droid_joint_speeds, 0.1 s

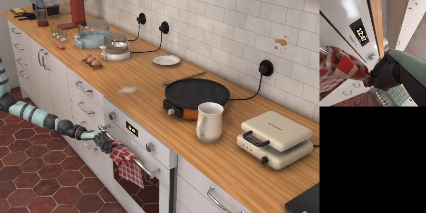R joints -39 1 81 8 0 -15, 475 341 751, 69 23 -68, 49 55 68, 0, tips 12 42 124, 21 51 126, 5 53 128, -11 47 122, -28 49 109. Torso joints 231. Camera 1735 -268 1720, -72 51 -47, 58 82 1

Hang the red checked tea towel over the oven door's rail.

[-0.03, 0.09, -0.47, 0.06, 0.30, -0.08, 1.00, 0.000, 0.000, 0.000, 0.000, 0.000, 0.000, 0.000, 0.000, 0.000, 0.000, 0.000, 0.000, 0.000, 0.000, 0.000, 0.000]
